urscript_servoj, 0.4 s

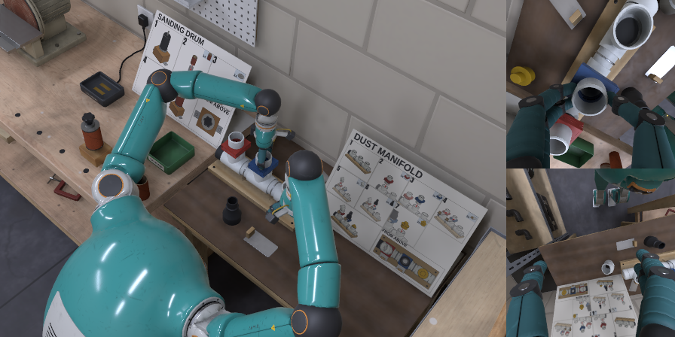R joints 9 142 65 99 -33 107 149, 318 -192 338, 0 0 -100, 0 100 0, 126, tips 0 -75 146, 12 74 147, -12 74 147. L joints 132 64 -84 95 -70 94 -79, 520 150 148, 3 2 -100, -75 -66 -3, 38, tips 0 29 145, 12 -27 146, -12 -27 146. Torso joints 385. Base. Camera -270 -711 1478, 43 49 -76, 78 -62 4
servoj([0.1643, 2.4750, 1.1302, 1.7308, -0.5837, 1.8717, 2.5998]) # right
rq_move(0) # right
set_thumb([0.000, -0.075, 0.146]) # right
set_index([0.012, 0.074, 0.147]) # right
set_middle([-0.012, 0.074, 0.147]) # right
servoj([2.3023, 1.1140, -1.4596, 1.6640, -1.2282, 1.6406, -1.3706]) # left
rq_move(177) # left
set_thumb([0.000, 0.029, 0.145]) # left
set_index([0.012, -0.027, 0.146]) # left
set_middle([-0.012, -0.027, 0.146]) # left
set_torso([0.385])
set_base([0.000, 0.000, 0.0000])

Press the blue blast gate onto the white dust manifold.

servoj([0.1628, 2.4741, 1.1294, 1.7329, -0.5844, 1.8701, 2.5995]) # right
servoj([2.2985, 1.1127, -1.4584, 1.6622, -1.2306, 1.6374, -1.3720]) # left
rq_move(167) # left
set_thumb([0.000, 0.032, 0.145]) # left
set_index([0.012, -0.030, 0.147]) # left
set_middle([-0.012, -0.030, 0.147]) # left
set_base([0.000, 0.000, 0.0002])
